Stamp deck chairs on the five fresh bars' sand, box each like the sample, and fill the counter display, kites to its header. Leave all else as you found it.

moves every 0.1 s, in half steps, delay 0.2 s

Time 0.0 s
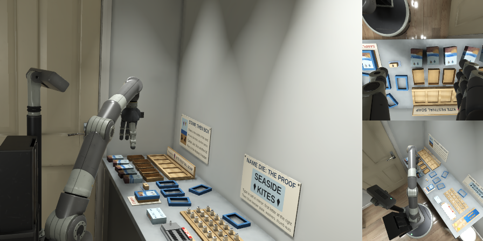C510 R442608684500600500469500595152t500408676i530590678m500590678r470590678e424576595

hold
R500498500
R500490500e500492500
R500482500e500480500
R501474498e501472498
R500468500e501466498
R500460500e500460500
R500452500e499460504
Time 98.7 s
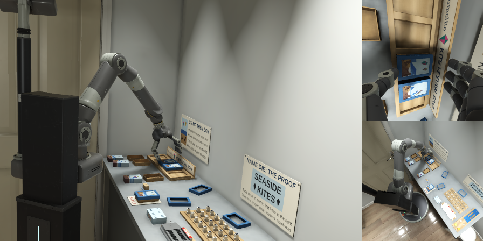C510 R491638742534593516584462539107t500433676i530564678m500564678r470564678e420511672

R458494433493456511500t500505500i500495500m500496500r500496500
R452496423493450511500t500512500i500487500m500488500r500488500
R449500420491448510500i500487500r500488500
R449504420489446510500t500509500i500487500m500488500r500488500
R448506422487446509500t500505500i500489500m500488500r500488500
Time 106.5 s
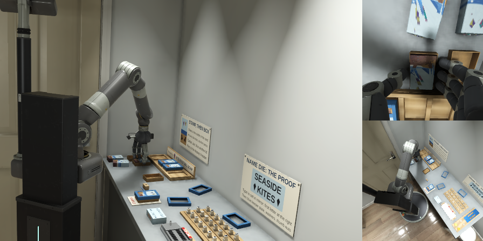C510 R452652752499600502460498591068t500454676i530544678m500544678r470544678e438522673

R500508500t500504500i500498500m500498500r500498500
Rt500501500i500497500m500497500r500497500
Rt500499500i500500501m500495500r500495500
Rt500501500m500499500r500499500
Rt500505500i500499500r500499500
Rt500508499i500497499m500499500r500499500
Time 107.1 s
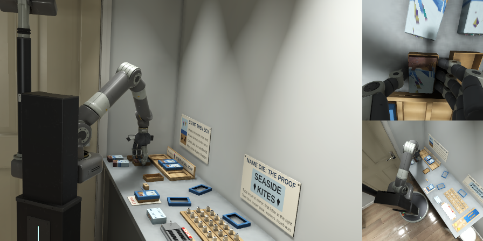C510 R452654752499600502460498591060t500457676i530541679m500541678r470540678e438523674

Rt500508499i500496499m500497499r500497499
Ri500496499m500495499r500496499
Rr500495499
R500498500t500507499
R500486500
R503468503
R510444515499500502500
R521430530499500504500
R539444556497500505500
R554466577496500507500
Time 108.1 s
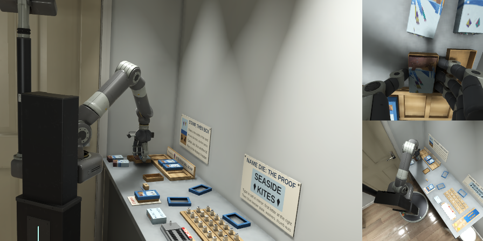C510 R453648753499600502460498591059t500458676i530540678m500540678r470540678e438521673

R555490581496502507500
R551504574498502506500
R542510561499502504500
R534510544
R519506528502500501500
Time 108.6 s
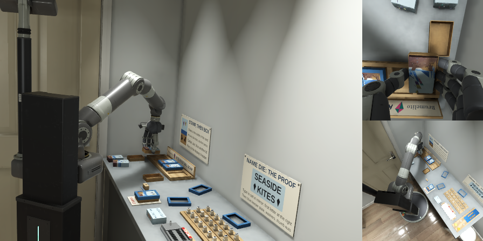C510 R465640772492600499460498592059t500458676i530540678m500540678r470540678e442537684

R507500512502500501500
hold
hold
hold
R501504498
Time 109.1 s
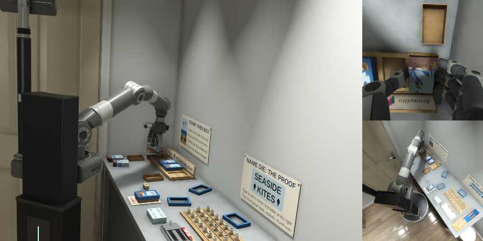C510 R470642779491600499461498592059t500458676i530540678m500540678r470540678e443547690

R503512497
R503516497
R501516498
R498516499
R500516500
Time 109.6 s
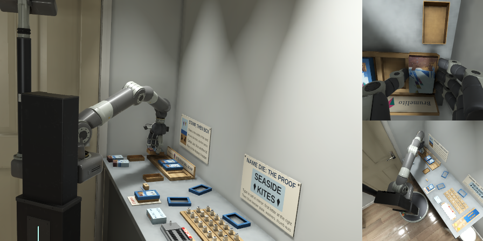C510 R470644778491600499461498592059t500458676i530540678m500540678r470540678e443548690

R500514500
R500514500t500506499i500498500m500497500r500497500
R498512499t500502500i500499500m500499500r500499500
R500506500t500499500i500501500m500501500r500501500
Rt500498500i500502500m500502500r500502500
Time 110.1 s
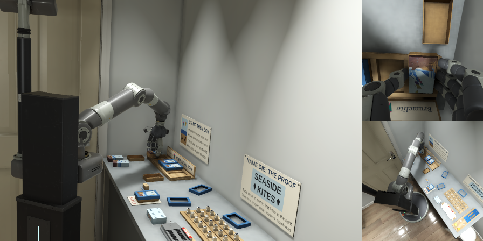C510 R470648778491600499461498592059t500458676i530540678m500540678r470540678e444550691

Rt500497500i500504500m500504500r500504500
Rt500496500i500504500m500504500r500504500
hold
Rr500502500
hold
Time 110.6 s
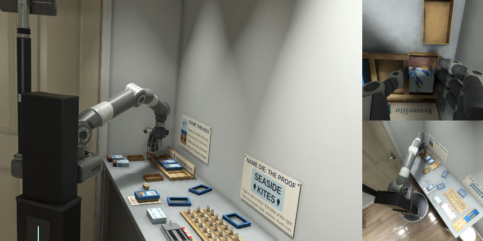C510 R470649778491600499461497592066t500455676i530544678m500544678r470544678e444550691

R500488500e503496495
R501474498e502490492
R502470494500498500500e501484490
R506474485t500496500i500504500m500504500r500504500
R520480466501496498500
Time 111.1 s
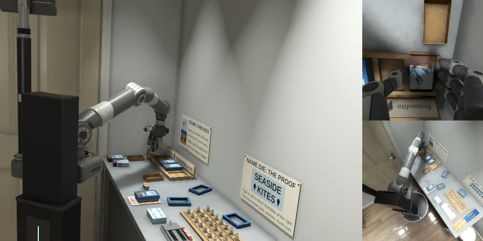C510 R470646778491600499461497592069t500453676i530545678m500545678r470545678e444549690

R534486443501494498500i500503500r500503500
R547490417500492500500
R558492402500490500500
R562494394501490498500
R560496392501490498500
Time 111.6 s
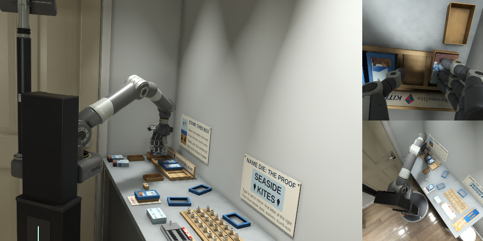C510 R479642763493600499455498589076t500449676i530548678m500548678r470548678e448538680

R560498392501488498500
R562500392501488498500
R564500393501490498500
R562500392501490498500
R562502392498488499500e520486433
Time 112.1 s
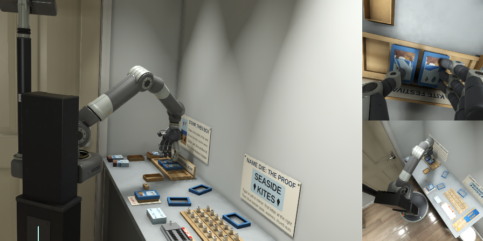C510 R496641733495600500446497584076t500449676i530548678m500549678r470548678e454526660

R563502390498488499500
R563504390501490498500
R562504392501490498500
R562506392501490498500
R562508392501488498500
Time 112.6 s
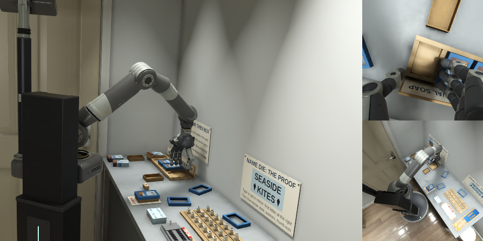C510 R513642702496600501437497578076t500449676i530548678m500549678r470548678e459521641

R562508392501488498500
R559510396501490498500
R554512407501492498500
R546512421501492498500
R532510444501494498500
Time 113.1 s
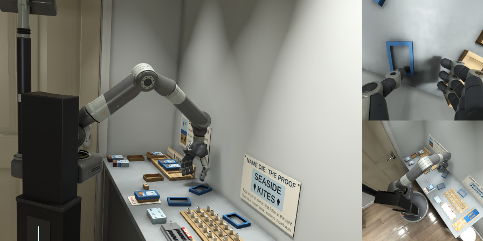C510 R530644673498600501429497570076t500449676i530548678m500549678r470548678e463522625

R519506468
R507502488
hold
hold
R500500500
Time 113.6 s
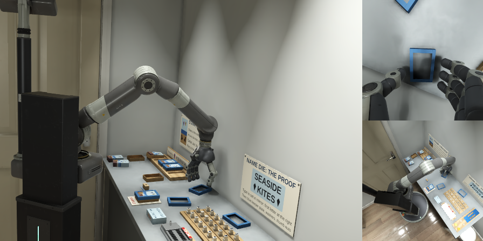C510 R537646662498600502427497568076t500449676i530548678m500549678r470548678e465524619

R500502500500498500500
R498512499
R496522499
R498530499
R500532500
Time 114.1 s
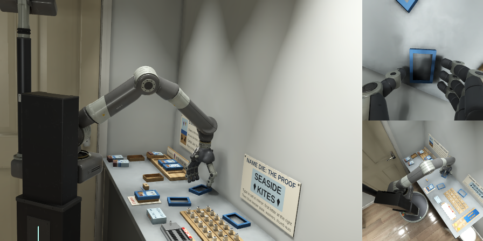C510 R536648662498600502426498567076t500449676i530548678m500549678r470548678e466525619

R500530500
R498522499t500504500i500496500m500496500r500496500
R500514500t500512500i500488500m500488500r500488500
R500506500t500503500i500499500m500499500r500499500
Rt500507499i500497500m500498500r500497500
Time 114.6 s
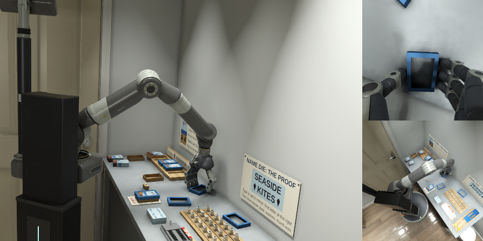C510 R536655662498600502426497567073t500451676i530547678m500547678r470547678e468528619

Rt500507499m500499500
Ri500497500m500497500r500497500
Rt500506499i500496499m500496499r500496499
Rt500506499
Rm500497500
Rt500507499
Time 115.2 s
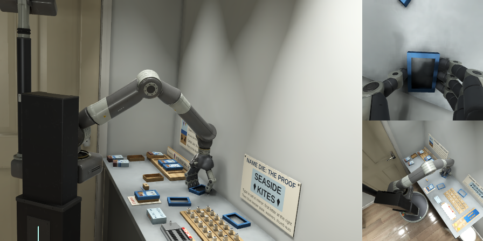C510 R536655662499600502426498567064t500455676i530542678m500542678r470542678e469528619

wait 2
R498490499
R497476503
R491454516
R481438532500502500500e475470508
R465434559498506501500e471468521
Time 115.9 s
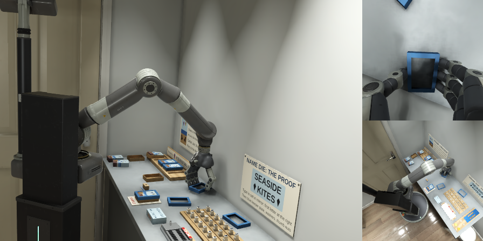C510 R536652663498600502426498567064t500455676i530542678m500542678r470542678e468527619

R453442583497510503500
R445456597497510503500
R442468600498510501500
R442476600499510502500
R441482602499510504500
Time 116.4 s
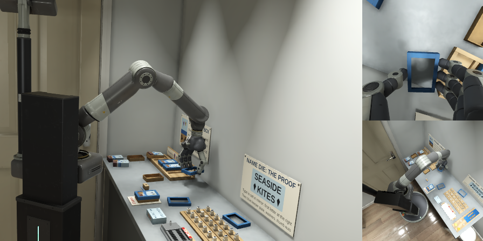C510 R524637683497600500431498573064t500455676i530542678m500542678r470542678e460519627

R443486605497510503500
R442492607499512504500
R441496604499512502500
R441498602499510502500
R441500604499510502500
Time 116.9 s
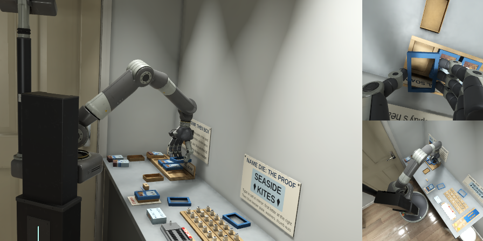C510 R508633712495600499440498580064t500455676i530542678m500542678r470542678e456519643

R441502604499510502500
R441506602499510504500
R441508604499510504500
R441510604499512502500e489542565
R441512602499512502500
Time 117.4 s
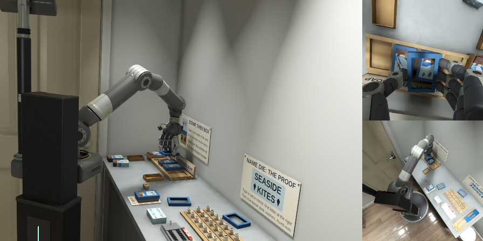C510 R492633741492600498448498585064t500455676i530542678m500542678r470542678e453525661

R443514603501510502500
R444518601501510502500
R449520588499510502500
R460518572500508500500
R472512549502504501500
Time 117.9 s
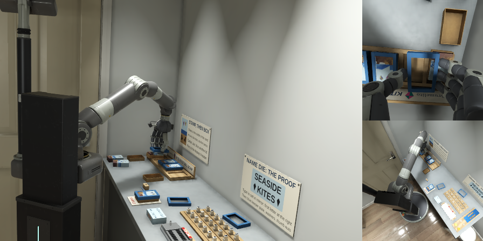C510 R476637769489599497458498591064t500455676i530542678m500542678r470542678e448539681

R484508529502502501500
R495504511
hold
R500500500
hold
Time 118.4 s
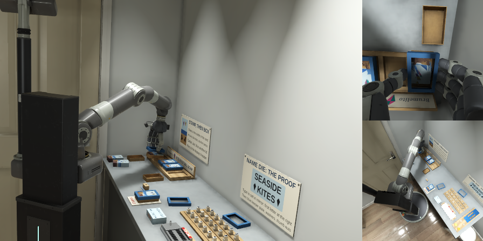C510 R470640779489599498460498592064t500455676i530542678m500542678r470542678e443549690

R500502500502500499500
R499504496507502498500
R500506492514504495500
R502510494
R499512498504500499500
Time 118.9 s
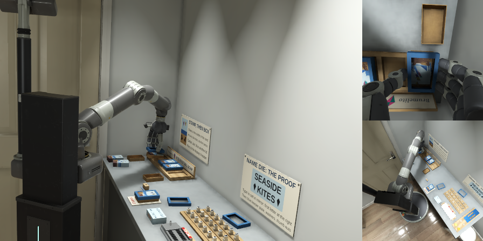C510 R470641778491600502461495592064t500455676i530542678m500542678r470542678e444547689

R500516500
R500514500
R500512500
R500510500
R502506501
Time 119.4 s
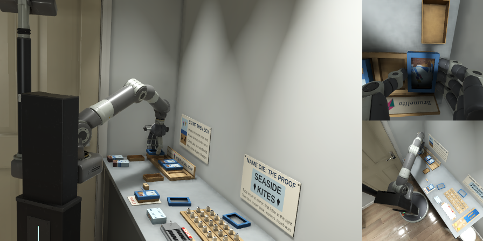C510 R470644778492600505462492592064t500455676i530542678m500542678r470542678e445544686

R502502501
R503500503
R503502505498500499500
R501506502496500501500
R499508502493500502500t500505500i500498500r500498500
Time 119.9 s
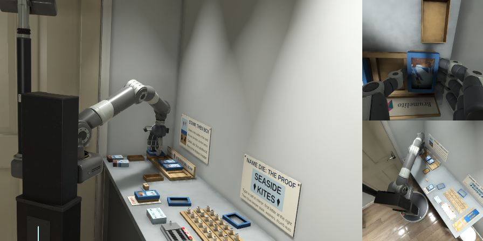C510 R471646778492600505462492592064t500455676i530542678m500542678r470542678e446545686

R499508502491498502500t500502500i500499500m500499500r500499500
R499506502493498502500t500499500i500501500m500501500r500501500
R498504499496500501500t500498500i500502500m500502500r500502500
Rt500497500i500504500m500504500r500504500
R500502500t500496500i500504500m500504500r500504500
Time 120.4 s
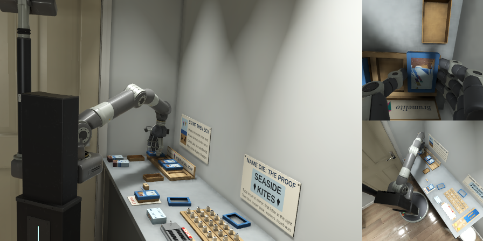C510 R471647779490599499461497592066t500454676i530543678m500543678r470543678e444551690

Rm500504500
R500498500i500502500r500502500
R500486500
R500472500
R500460500
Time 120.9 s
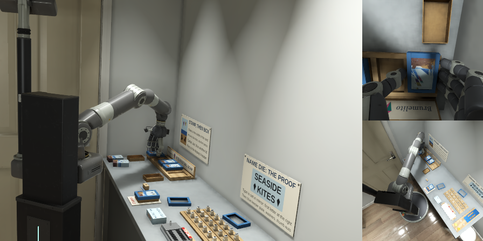C510 R471647779490599498461498592074t500450676i530547678m500548678r470547678e444551691

R501456498500498500500
R499466496498488499500
R500478492495478497500
R497488489493462494500
R496492484492448492500
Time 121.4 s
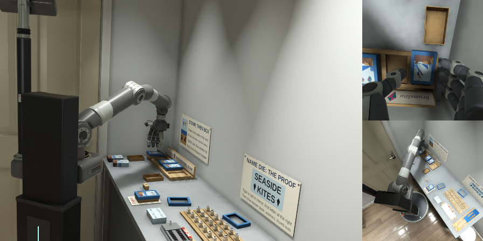C510 R471638778491600497455499590075t500450676i530547678m500548678r470547678e443547690

R494494482491440487500
R492496485493434486500e487474494
R489498489493434486500e489470487
R490500491496434484500
R486500496498434483500
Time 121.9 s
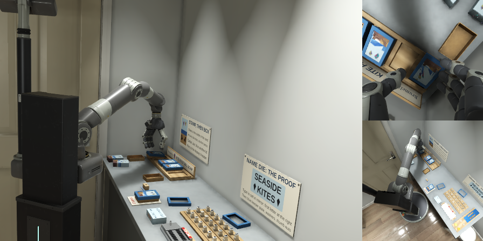C510 R469636774505599489416510553075t500450676i530547678m500548678r470547678e439543690

R484500498500434484500
R483500502502436484500
R482500504504438486500
R484502506505442489500
R486502507506452491500
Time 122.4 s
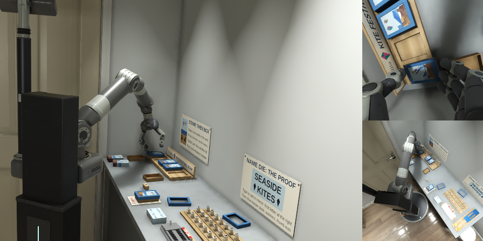C510 R466636773525597499403525494075t500450676i530547678m500548678r470547678e435532685

R490500506506466493500
R495502505503480497500
R501510504502492499500
R507518504
R513516506500500500500
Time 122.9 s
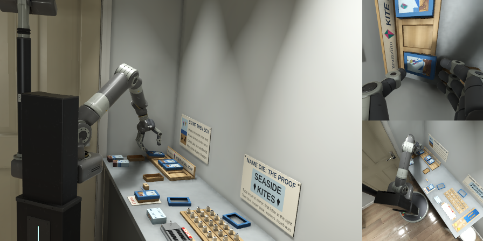C510 R463637775530595512413532463075t500450676i530547678m500548678r470547678e435526679

R515510506
R515504504502500494500
R515500504505500491500
R514500508504500493500
R516502509
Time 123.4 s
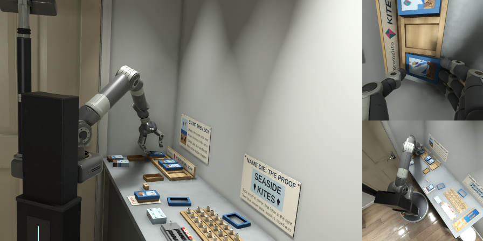C510 R467640777532594514414535463075t500450676i530547678m500548678r470548678e436528681

R515504506
R512504503
R508504502
R508504502i500501500
R506504502
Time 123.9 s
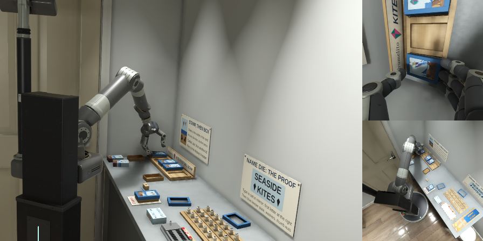C510 R471640778534593515415537463075t500450676i530548678m500548678r470548678e436529682

Rr500501500
hold
hold
R496492499
R488484497499500502500
R465482491498500506500
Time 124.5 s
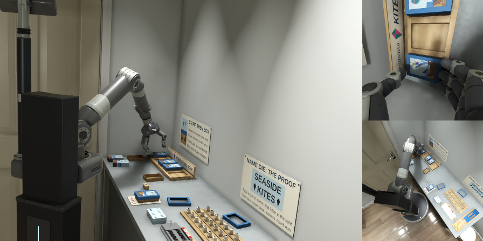C510 R472641779534593515415537463075t500450676i530548678m500548678r470548678e437530682

R439486481495500511500t500496500i500504500m500504500r500504500e497482487
R410492474491498516500t500488500i500511500m500512500r500511500
R393498467491498518500m500511500
R383504466490498520500
R379508463490500522500i500503500r500503500
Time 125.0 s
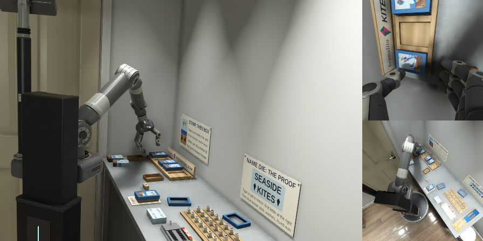C510 R458638775527596512412529462083t500446676i530552678m500552678r470552678e435525679

R381516464490500522500
R385522465490498522500
R394526470490498520500
R412526474491498516500
R439522481494500513500
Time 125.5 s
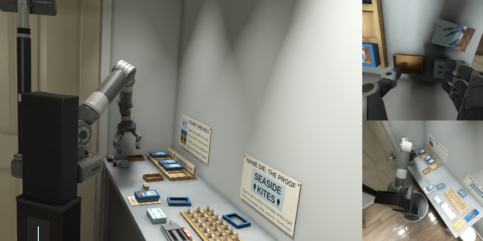C510 R425641765508600504409509459098t500439676i530559678m500559678r470559678e431522678

R463514490497500510500e509512505
R485508496e510510503
hold
hold
hold
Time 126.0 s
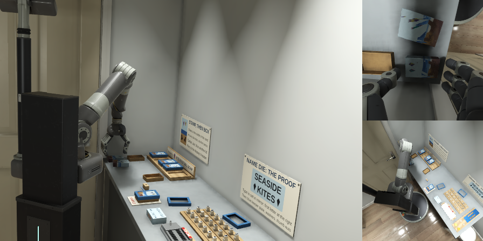C510 R410646761498600499409498458098t500439676i530559678m500559678r470559678e432524680

R503508497
R503516497
R501520498
R500522500
R500522500
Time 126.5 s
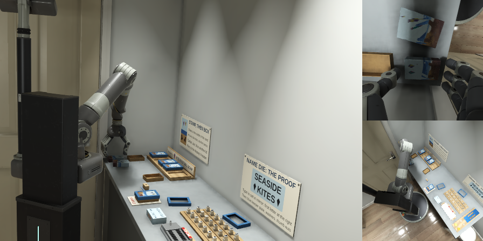C510 R410648760498600500409498458098t500439676i530559678m500559678r470559678e432525680

R500520500t500506500i500495500m500496500r500496500
R501514498t500507500i500488500m500488500r500488500
R501506498t500511500
R500502500t500502500i500501500m500501500r500501500
Rt500505500i500503500r500503500
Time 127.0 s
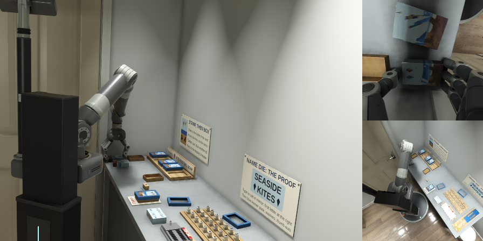C510 R410653760498600499409498458087t500442676i530553678m500553678r470553678e433527682

Rt500508500i500501500m500502500r500502500
Rt500507500i500498500m500499500r500499500
Rt500508500i500493500m500495500r500494500
Rm500494500
Ri500493500
Rt500508500
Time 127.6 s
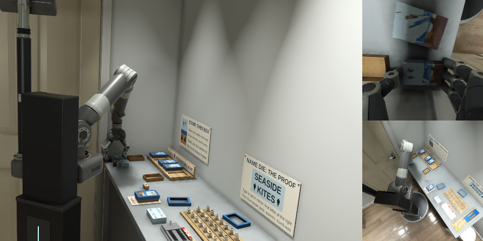C510 R410653760498600500409498458086t500445676i530554678m500554678r470554678e433527682

R502498501
R502488501
R504472501
R519452507
R540440519
R570454533
R594478544
